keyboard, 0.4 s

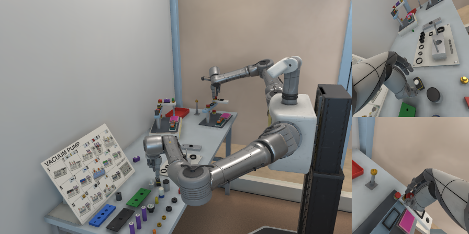R 257 636 2014, -3 100 0, 28 1 96, 14, tips 16 36 133, 26 63 135, 4 69 136, -11 46 60. L -129 733 1157, 0 100 0, 20 0 -98, 48, tips 13 -19 134, 26 -84 135, 7 -83 135, -11 -43 72. Base. Camera 1583, -2 36 93, 100 5 0

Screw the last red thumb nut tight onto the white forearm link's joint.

R> x14 thumb -1 0 0 L> f31
